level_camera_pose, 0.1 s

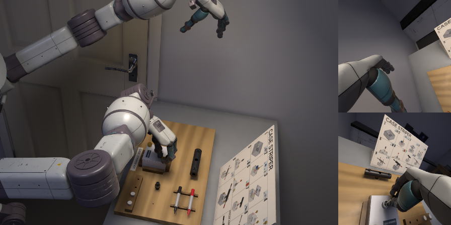R 45 1061 1057, 3 100 -2, 77 -4 -64, 7, tips 21 44 153, 33 71 154, 8 72 154. L 166 680 1332, -21 93 30, -97 -16 -21, 119, tips 21 14 152, 30 -130 154, 6 -130 154. Base. Camera 1157, 4 63 78, 100 -6 0
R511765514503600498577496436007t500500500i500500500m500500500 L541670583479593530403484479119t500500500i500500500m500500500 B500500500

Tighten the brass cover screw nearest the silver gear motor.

R511766514503600498577496436000t500506499i500497500m500497499 L542670583
